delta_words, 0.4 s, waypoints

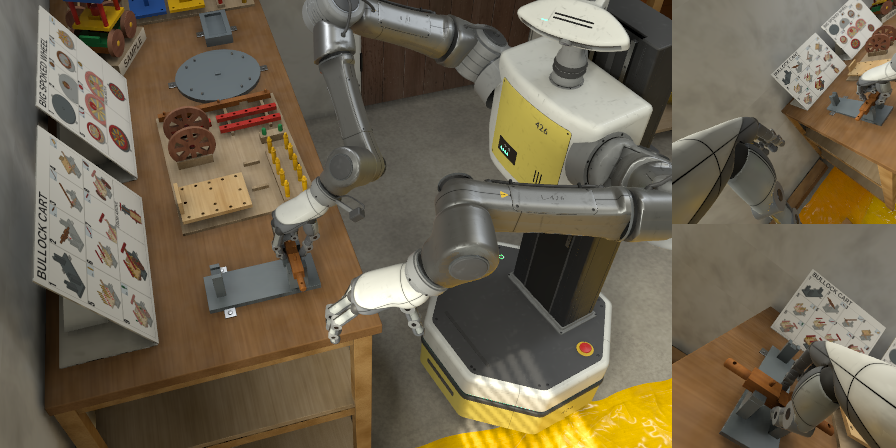R -125 1096 912, -10 99 -4, -97 -11 -24, 13, tips 15 30 134, 17 71 135, 7 48 68, -11 46 61. L 33 881 590, 0 100 0, 100 0 -5, 104, tips 9 10 133, 25 -112 135, 7 -113 135, -11 -113 131. Base. Camera 1174, -3 74 67, 100 3 0

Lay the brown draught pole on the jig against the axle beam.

R up 6 open 2t500498500i499503500m500499511r500498510 L right 0 tipaway 0 B500500500
